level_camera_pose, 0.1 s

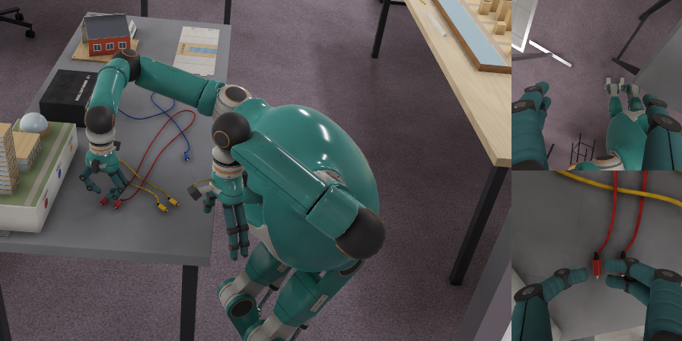R -307 1046 1313, 0 100 1, 96 0 -27, 20, tips 0 -19 130, 12 18 130, -12 19 130. L 12 830 959, 0 100 0, -48 0 88, 126, tips 0 75 145, 12 -74 147, -12 -74 147. Base. Camera 1951, 6 58 82, 100 -10 0
R423761578500600501596500473020t500500500i500500500m500500500 L503707490500600500452500588126t500500500i500500500m500500500 B500500500

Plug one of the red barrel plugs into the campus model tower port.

R423766579500600501596500472021
